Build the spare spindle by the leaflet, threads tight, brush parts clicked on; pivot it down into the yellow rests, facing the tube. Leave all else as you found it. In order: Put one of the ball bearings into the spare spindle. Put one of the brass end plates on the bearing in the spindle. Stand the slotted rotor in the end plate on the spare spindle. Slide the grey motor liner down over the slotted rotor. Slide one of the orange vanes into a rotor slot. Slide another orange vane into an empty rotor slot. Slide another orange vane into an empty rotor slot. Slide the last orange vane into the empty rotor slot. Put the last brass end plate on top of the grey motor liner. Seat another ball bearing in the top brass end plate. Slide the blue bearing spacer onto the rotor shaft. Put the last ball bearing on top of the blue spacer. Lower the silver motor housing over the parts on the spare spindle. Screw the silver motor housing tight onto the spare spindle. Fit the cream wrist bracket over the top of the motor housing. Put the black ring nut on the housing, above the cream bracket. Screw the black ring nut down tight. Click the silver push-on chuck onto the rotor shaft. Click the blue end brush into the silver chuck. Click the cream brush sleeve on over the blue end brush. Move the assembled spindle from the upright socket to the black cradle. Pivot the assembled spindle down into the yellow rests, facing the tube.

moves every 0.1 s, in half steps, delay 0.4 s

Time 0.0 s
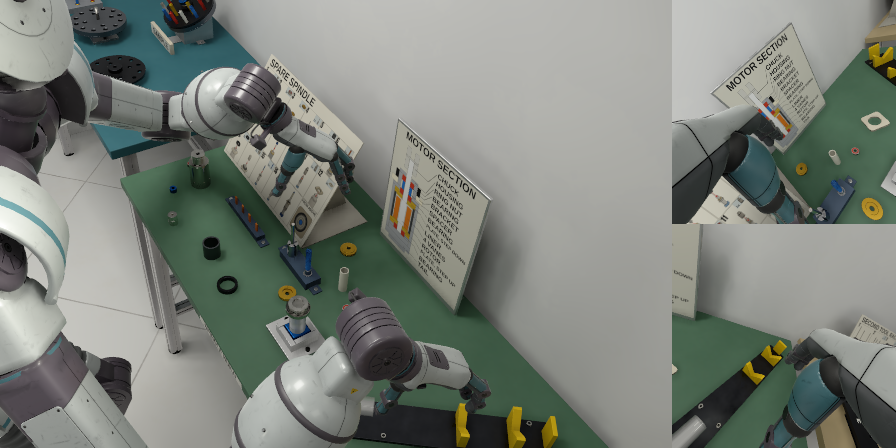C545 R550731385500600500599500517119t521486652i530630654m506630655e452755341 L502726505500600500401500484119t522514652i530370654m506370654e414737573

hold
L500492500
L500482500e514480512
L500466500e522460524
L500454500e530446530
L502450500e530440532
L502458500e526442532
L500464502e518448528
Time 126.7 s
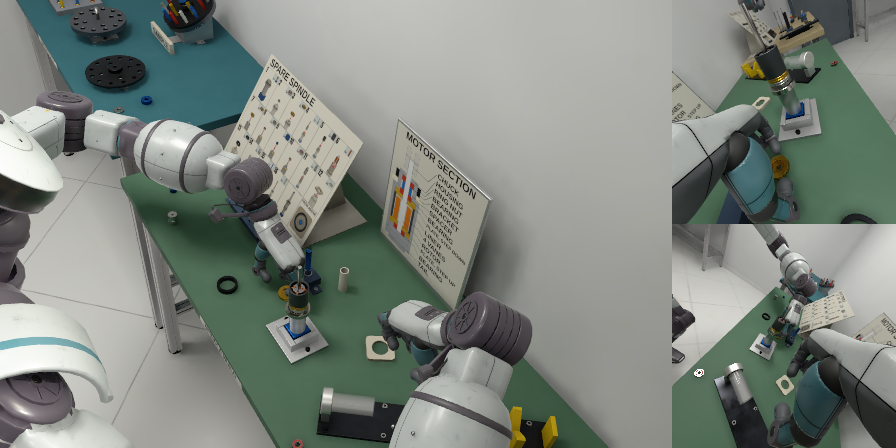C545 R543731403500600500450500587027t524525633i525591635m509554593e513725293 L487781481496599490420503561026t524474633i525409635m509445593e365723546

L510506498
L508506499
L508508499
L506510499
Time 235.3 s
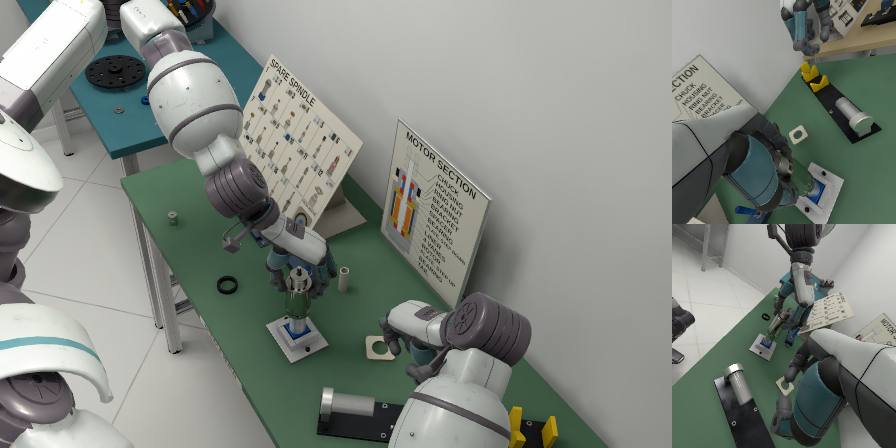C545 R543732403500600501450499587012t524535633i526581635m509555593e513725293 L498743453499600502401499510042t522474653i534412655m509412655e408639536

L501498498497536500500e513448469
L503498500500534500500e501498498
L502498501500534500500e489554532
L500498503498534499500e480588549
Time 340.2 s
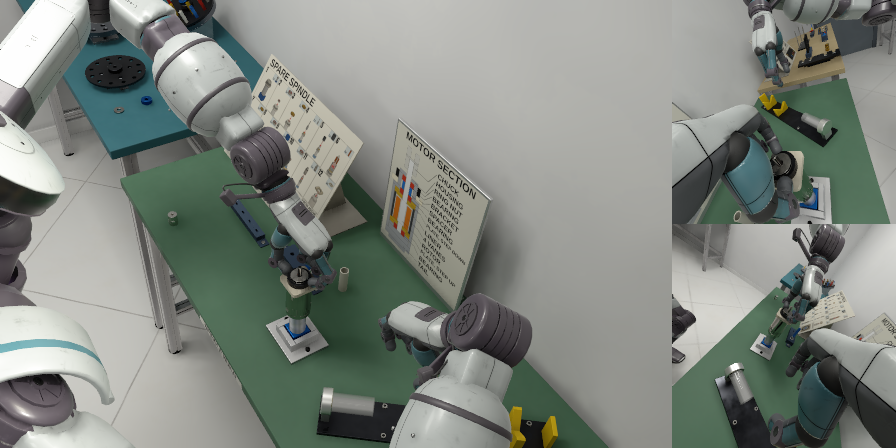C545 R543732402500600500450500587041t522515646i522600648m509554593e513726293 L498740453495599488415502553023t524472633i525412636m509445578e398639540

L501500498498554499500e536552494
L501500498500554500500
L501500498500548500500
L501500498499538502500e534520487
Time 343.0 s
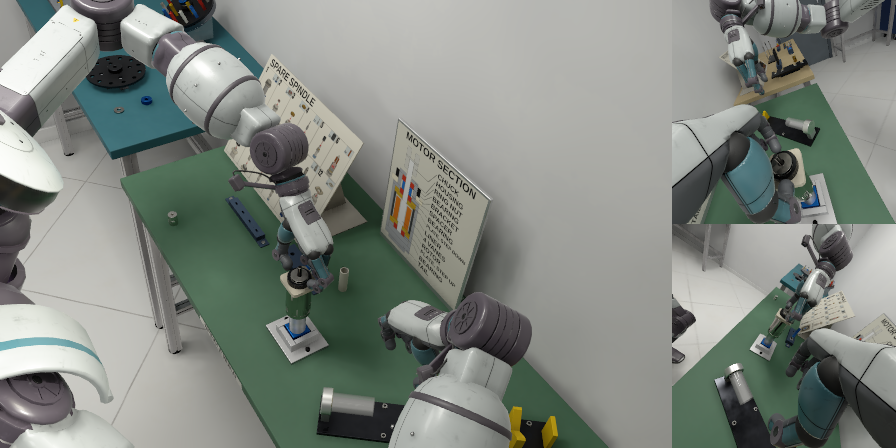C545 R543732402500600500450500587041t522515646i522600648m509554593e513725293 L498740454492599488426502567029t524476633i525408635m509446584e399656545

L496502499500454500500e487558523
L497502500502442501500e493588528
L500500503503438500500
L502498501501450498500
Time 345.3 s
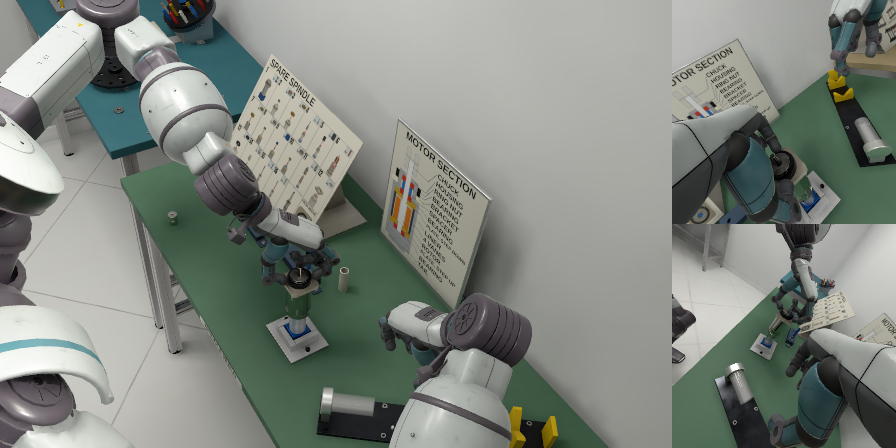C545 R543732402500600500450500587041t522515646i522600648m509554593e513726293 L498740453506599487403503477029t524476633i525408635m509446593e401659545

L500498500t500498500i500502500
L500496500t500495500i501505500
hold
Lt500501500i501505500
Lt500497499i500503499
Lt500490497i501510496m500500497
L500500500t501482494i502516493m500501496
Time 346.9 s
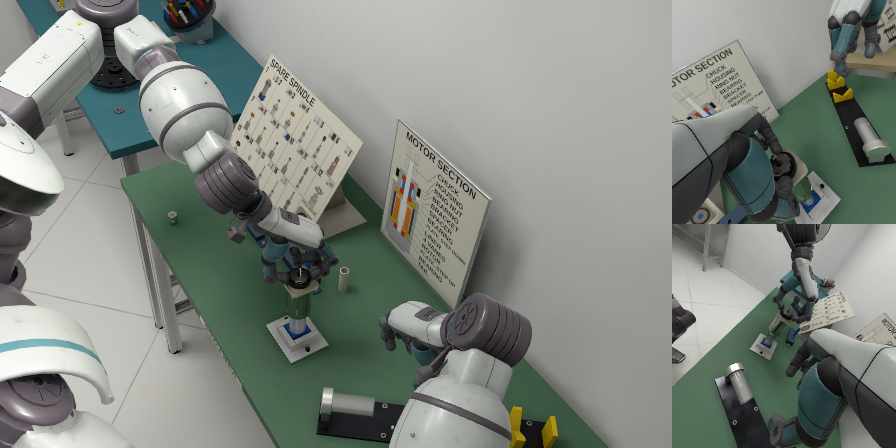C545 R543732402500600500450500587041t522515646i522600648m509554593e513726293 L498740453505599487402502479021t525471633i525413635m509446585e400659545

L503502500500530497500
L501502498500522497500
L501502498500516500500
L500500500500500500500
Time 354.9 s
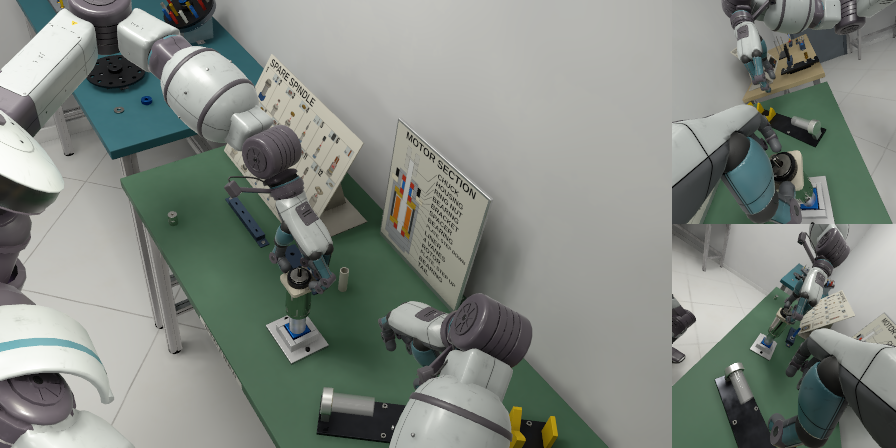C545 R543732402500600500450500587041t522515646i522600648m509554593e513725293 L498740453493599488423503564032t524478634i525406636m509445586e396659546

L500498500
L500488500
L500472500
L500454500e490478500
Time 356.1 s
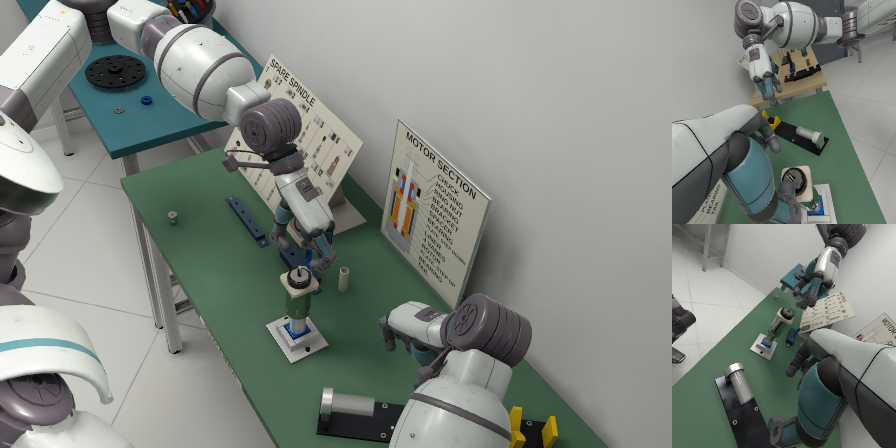C545 R543732402500600500450500587041t522515646i522600648m509554593e513725293 L498724453493599488423503564030t524477634i524407635m509446592e393652546

Lt500507510i501490512m499498516
Lt500520518i502476518m498485541
Lt500530516i506469514m499449556
Lt501529507i506479506m501435543
Lt498518500i507492501m502445520
Lt497507499i505496499m502468503
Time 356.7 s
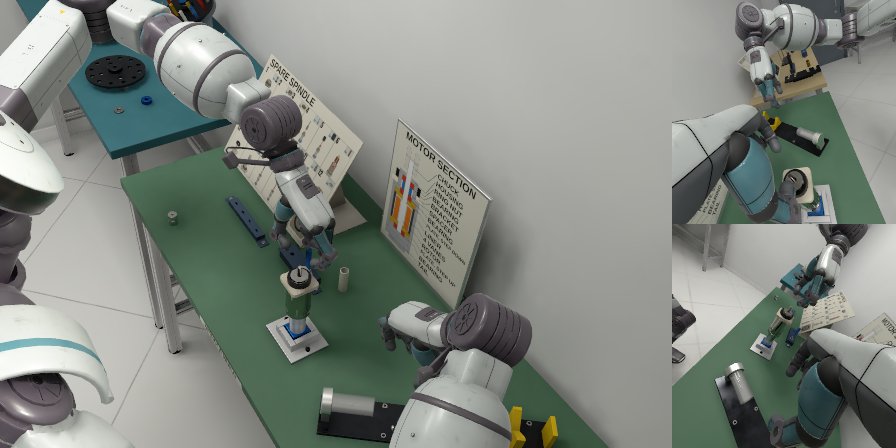C545 R543732402500600500450500587041t522515646i522600648m509554593e513725293 L498724453493599488423503564037t524481640i524400644m508446602e393652546

Lt497503499m501485500
Lt499501500
hold
hold
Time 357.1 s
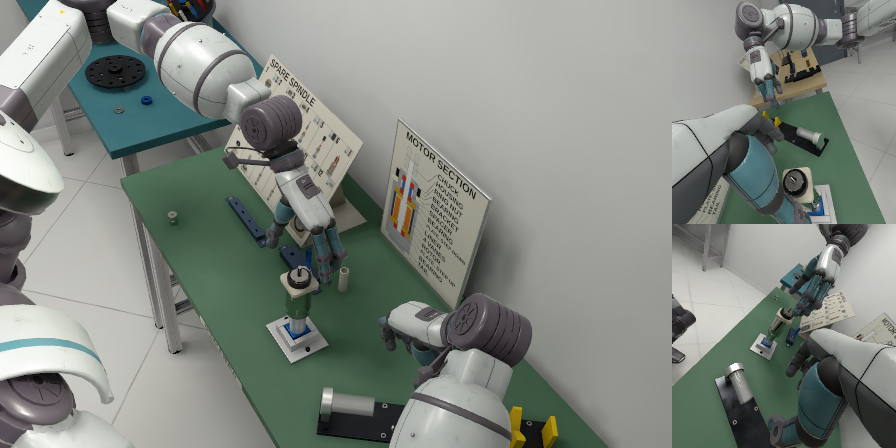C545 R543732402500600500450500587041t522515646i522600648m509554593e513725293 L498724453493599488423503564111t524511652i531374654m508385654e394652546

hold
L499498502i500501501
L491488508t500496501i500508501m500504500
L479478519500498500500t500493501i500512501m500507500
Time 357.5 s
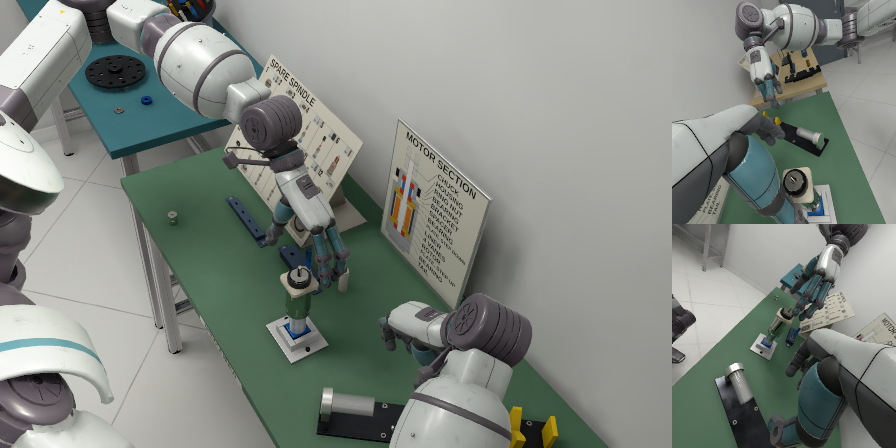C545 R543732402500600500450500587041t522515646i522600648m509554593e513725293 L498724453493599488423503564119t521514652i534371653m509370654e394652546

L457480540501492498500t500490501i500513500m500510500e432492516
L435488560503488500500t500490500i500510500m500511500e405498520
L415498578503484500500t500490500i500510500m500511500e377512523
L406508586504482501500t499489500i500511500m500511500e361520520
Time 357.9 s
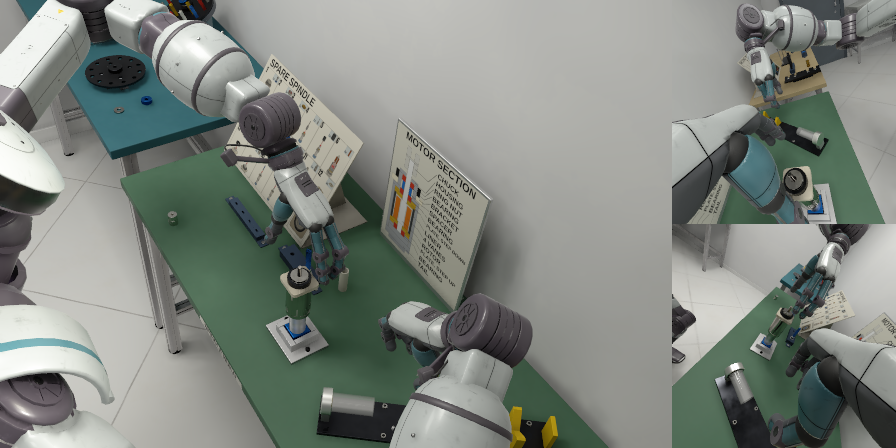C545 R543732402500600500450499587041t522515646i522600648m509554593e513725293 L497722454493599488423502564117t522512652i534376655m509372654e392652546

L402518587504478501500t500489500i500511500m500511500e352528513
L403526586504476501500t500489500i500511500m500511500e351540504
L403530586504476501500t500489500i500511500m500511500e352552494
L403534586506474502500t500489500i500511500m500511500e355556484
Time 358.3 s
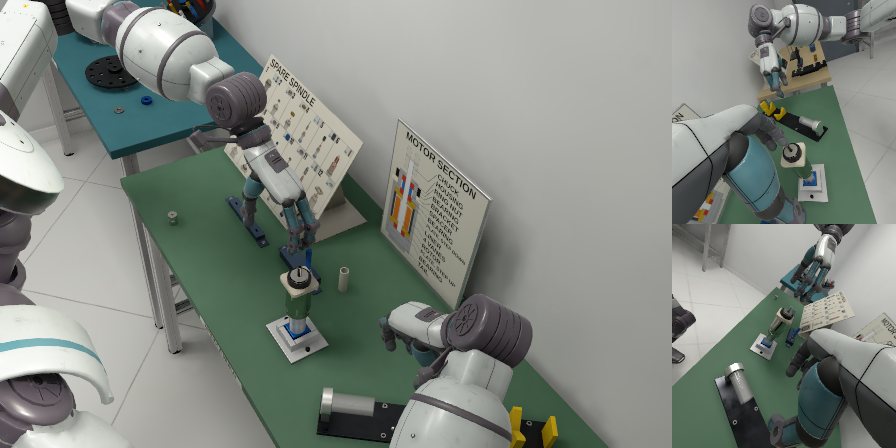C545 R543732402500600501450499587041t522515646i522600648m509554593e513725293 L482720468495599489417502556091t522499653i534390655m509386654e373653550

L403540586506474502500t500489500i500511500m500511500e355564474
L406544586507474501500t500490500i500505500m500512500
L407550584507474501500t500491500i500504500m500505500
L408554582506474502500t500498500m500505500
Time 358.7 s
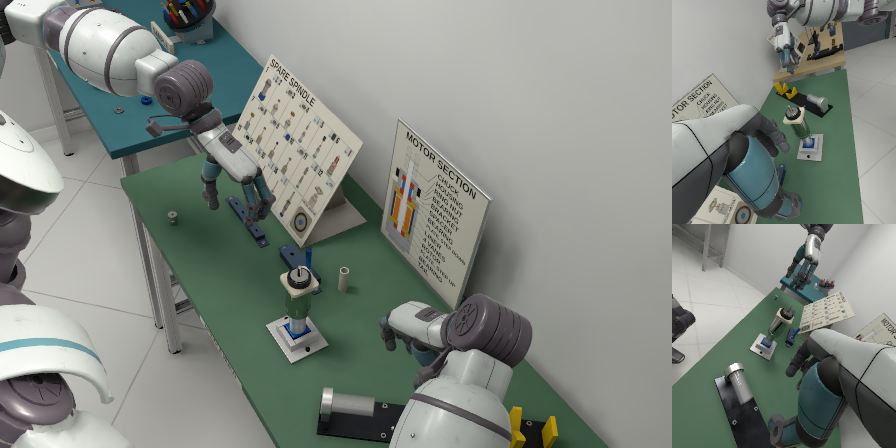C545 R543732402500600501450499587041t522515646i522600648m509554593e513725293 L461726486498600491408502540063t521486653i534404655m509399654e340661552

L412560581506474502500t500497500i500501500m500502500e385566436
L415566578507474501500t500499500i500501500e396562432
L421570570507478501500t501490498i499505499m500505498e410554433
L431574562504482501500t500498500i499500500m500501500e428540440
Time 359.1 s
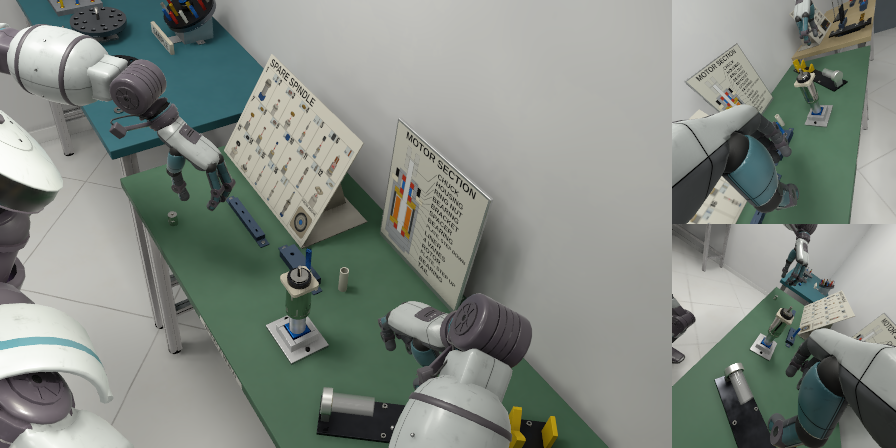C545 R543732402500600501450499587041t522515646i522600648m509554593e513725293 L441736505500600494402501521042t521474653i534412655m509411654e309676544

L444578552504484501500i500499500m500499500e444528451
L454578543504486501500e461520462
L466576529504490501500e478500479
L478568521502492501500e491484495
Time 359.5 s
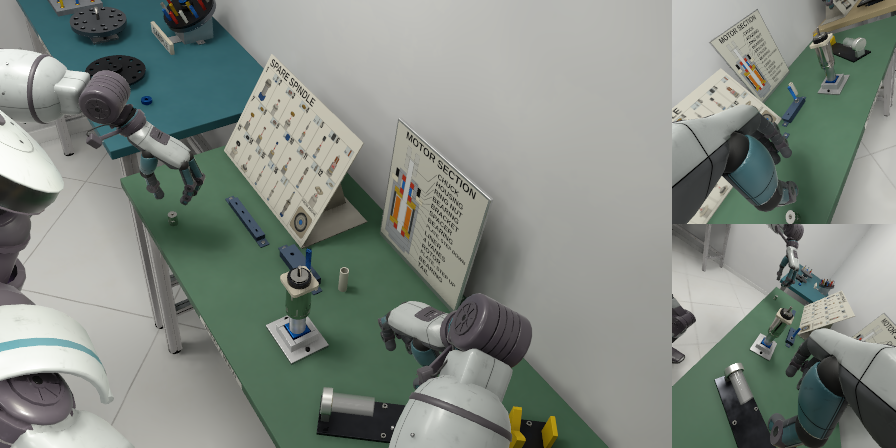C545 R543732402500600501450499587041t522515646i522600648m509554593e513725293 L424750520500600498400500504033t522469652i533415654m509415653e286689529

L488552511502496501500e505478507
L496534505e508482509
L500518500
hold
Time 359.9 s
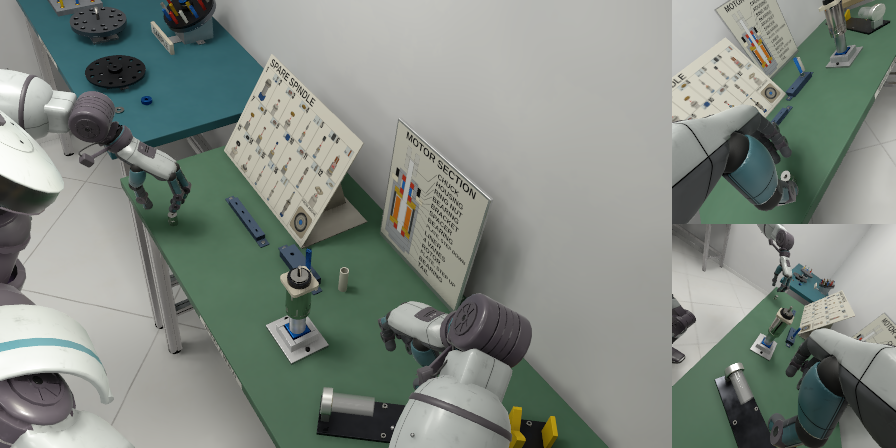C545 R543732402500600500450500587041t522515646i522600648m509554593e513725293 L415766529500600499400500495037t522471653i534413654m509413654e277693521

hold
hold
L505500504
L511502509
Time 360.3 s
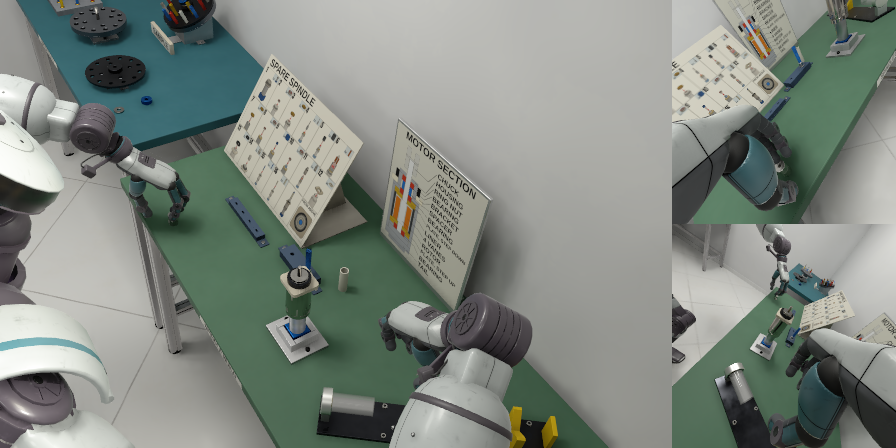C545 R543732402500600500450500587041t522515646i522600648m509554593e513725293 L414773530500600500400500494037t522471653i534413654m509413654e278689523

L515506513
L515506513
L513508513
L511510512
L509512508e517490514
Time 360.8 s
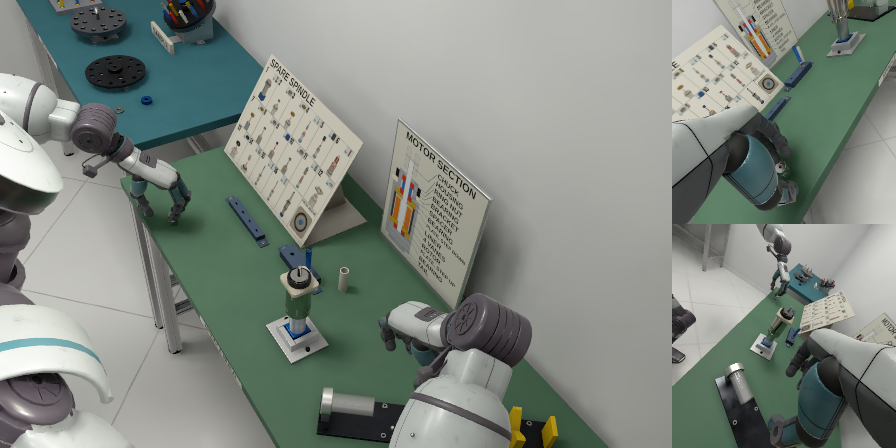C545 R543732402500600500450500587041t522515646i522600648m509554593e513725293 L416773531500600500400500494037t522471653i534413654m509413654e280689525

L507514504e513486513
L503518503
L500520500
L500516500
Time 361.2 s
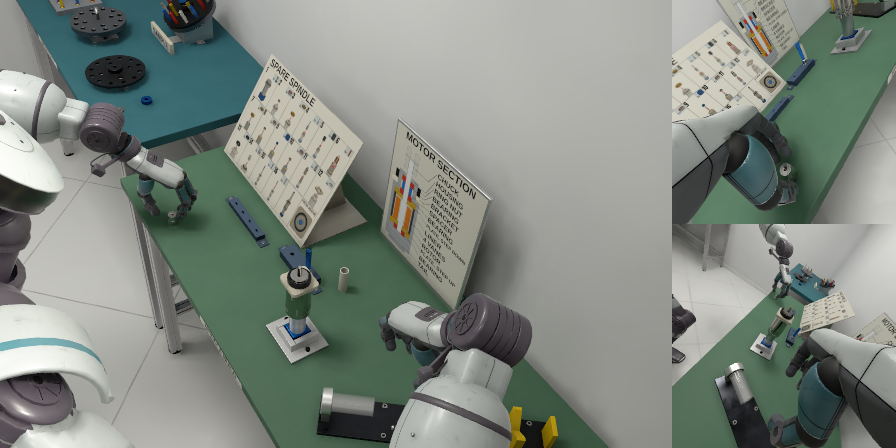C545 R543732402500600500450500587041t522515646i522600648m509554593e513725293 L418775533500600500400500494037t522471653i534413654m509413654e283688527

L500512500
hold
hold
hold
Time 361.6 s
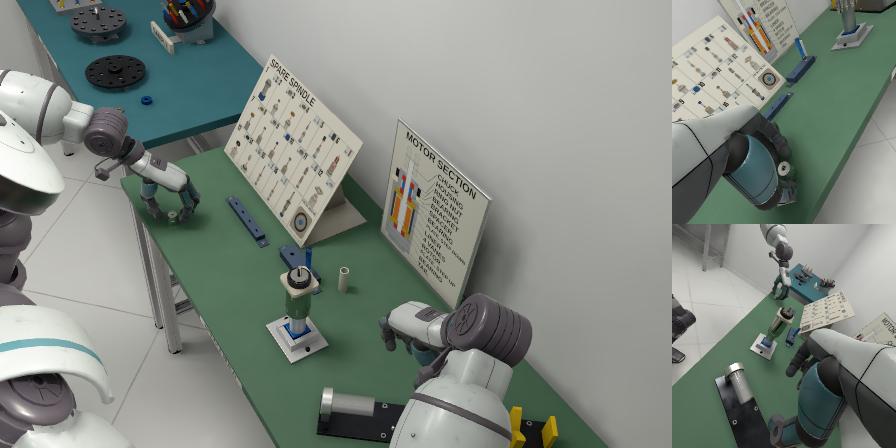C545 R543732402500600500450500587041t522515646i522600648m509554593e513725293 L419778534500600500400500494037t522471653i534413654m509413654e286686529

Lt500497500i500503500m500503500
Lt500495500i500504500m500504500
Li500504500m500504500
Lt500496500i500504500m500504500
Lt500496500i500504500m500504500
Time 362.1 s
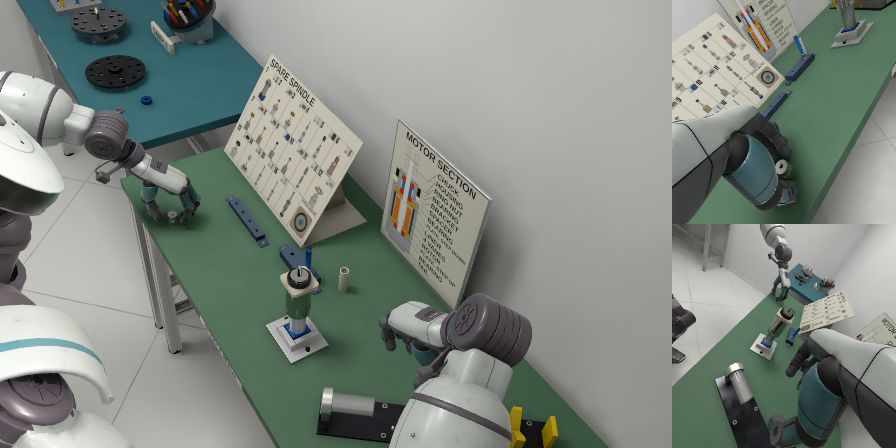C545 R543732402500600500450500587041t522515646i522600648m509554593e513725293 L419780534500600500400500494037t522471653i534413654m509413654e286686530

Li500504500m500504500
Lt500496500i500505500m500504500
Lt499496500i500505500m500504500
Li500505500m500504500
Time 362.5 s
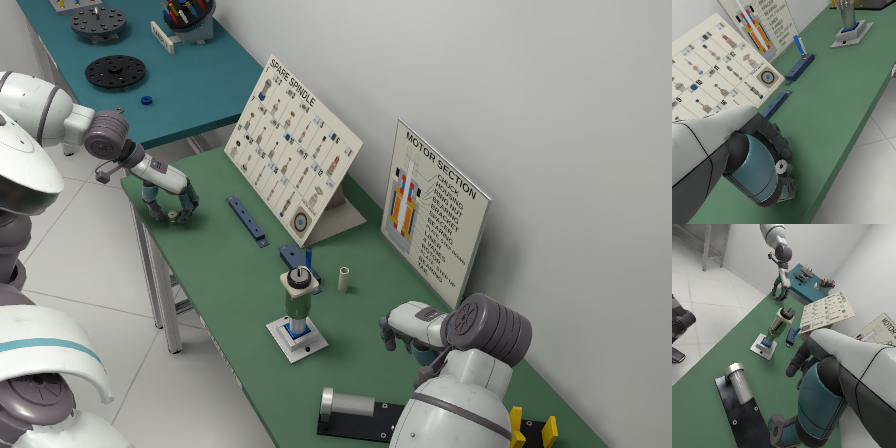C545 R543732402500600500450500587041t522515646i522600648m509554593e513725293 L419780534500600500400500494027t522465653i534418654m509418654e286686530

Lt500496500i500505500m500504500
Lt500499500i500501500m500505500
Lt501494498i499502499m500502499
Lt502482494i498508497m499507496
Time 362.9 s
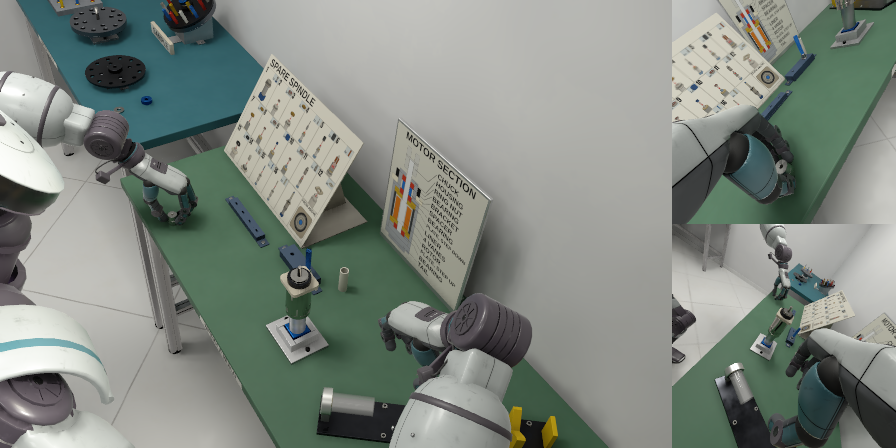C545 R543732402500600500450500587041t522515646i522600648m509554593e513725293 L419780534500600500400500494017t521461653i534424655m509423654e286686530

Lt502477492i498511496m499508495
Lt502479493
Li498512496m500509497
Lt502480493
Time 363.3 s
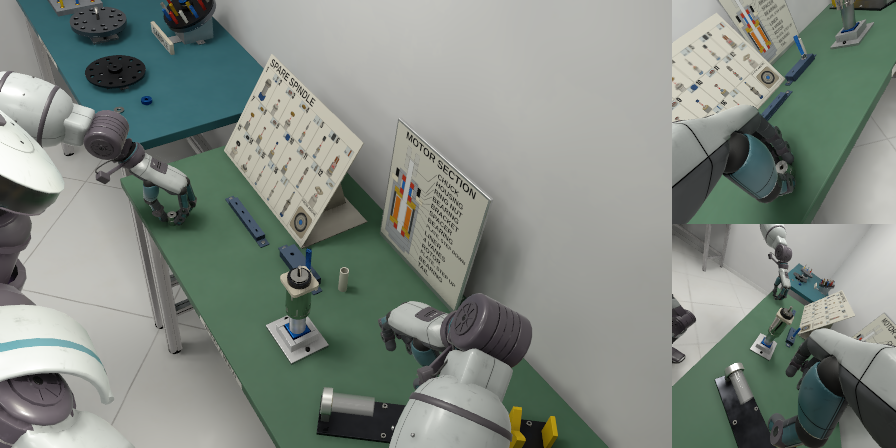C545 R543732402500600500450500587041t522515646i522600648m509554593e513725293 L419780534500600500400500494013t522459653i533426655m509425654e286686530

Lt502479493
Lt502478492i498512496m500509496
L500492500t502477492m500510496
L503478497i498513495m499510495
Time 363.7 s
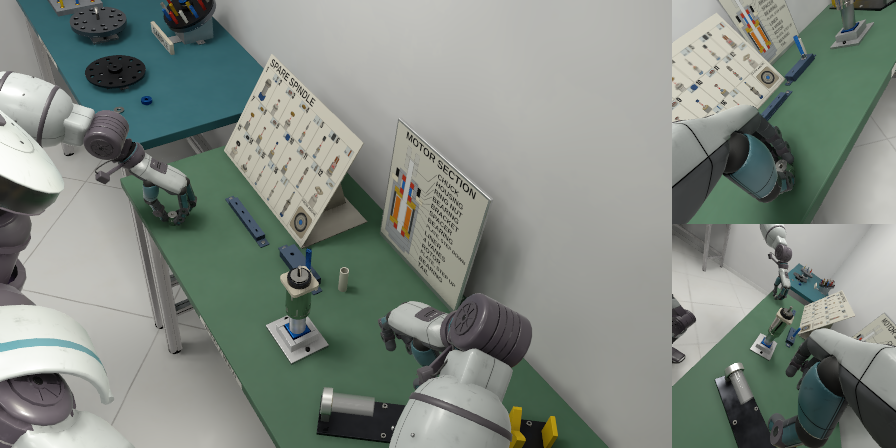C545 R543732402500600500450500587041t522515646i522600648m509554593e513725293 L419780534500600500400500494010t522457652i533426654m508426654e286686530

L514458486500502500500t502476491m499511495
L530442470
L549430450500504500500t502474490i497513495m500512494
L566424433500508500500t502472489i497514495m500513494
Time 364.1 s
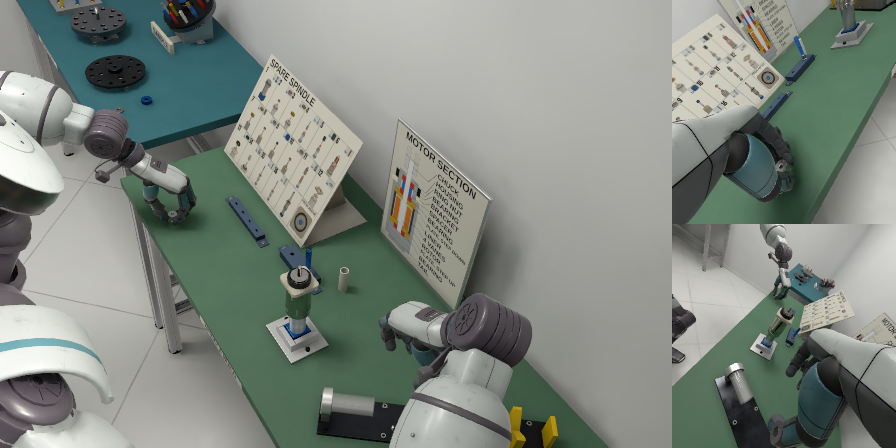C545 R543732402500600500450500587041t522515646i522600648m509554593e513725293 L419779534500600500400500494010t522457652i534427654m509426654e286686529

L575424422500508500500
L578426419500508500500
L580428419500510500500
L582430417500512500500e610464555
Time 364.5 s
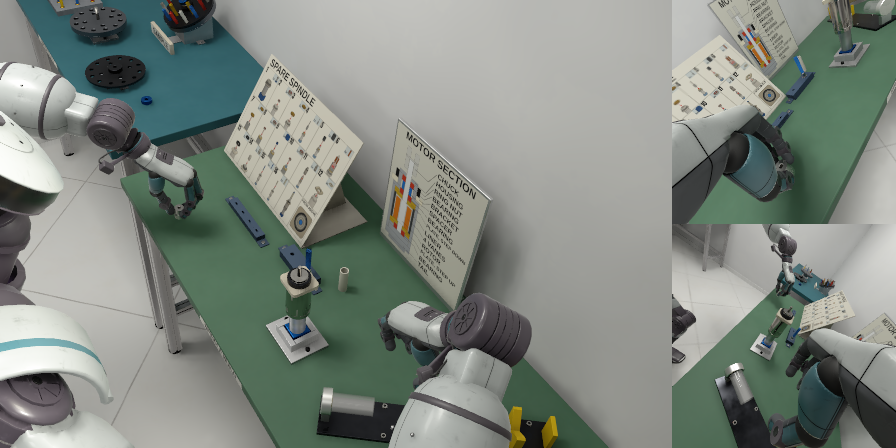C545 R543732402500600500450500587041t522515646i522600648m509554593e513725293 L427766526500600500400500496009t522456652i534427654m508426654e288685531

L583432415498510499500e620454550
L584434414498510499500e625448541
L581440411498512499500e631450533
L583438413500512500500e639446524
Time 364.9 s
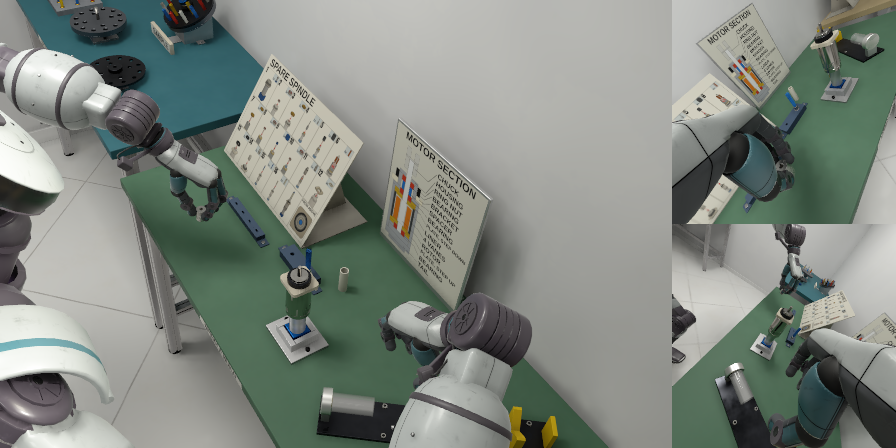C545 R543732402500600500450500587041t522515646i522600648m509554593e513725293 L444750508500600501400500503009t521456652i534427654m509426654e306681542

L584440414500510500500e641444515
L584444411498510499500e641444502
L587444411498510499500e637444494
L584450411498508499500e636446483
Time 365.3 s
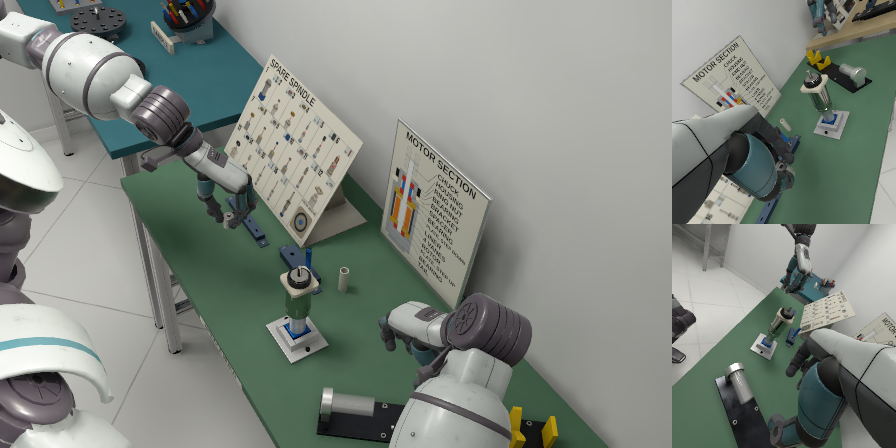C545 R543732402500600500450500587041t522515646i522600648m509554593e513725293 L461736490500600500401500511009t521456652i534427654m509426654e333670551

L579456417498506499500
L570466428498506499500
L557480441
L544494453500504497500e569482476
